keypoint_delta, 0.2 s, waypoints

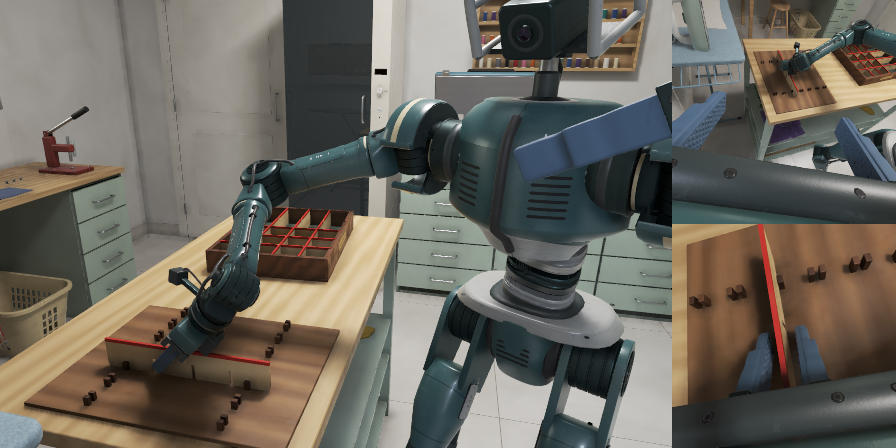R -293 485 721, -66 74 16, 24 0 97, 23. L 153 50 315, -68 46 57, 64 0 77, 110. Base. Camera 523, 0 31 95, 100 0 0

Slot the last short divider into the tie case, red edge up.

R500500500506500523495500478 L500500500 B500500500
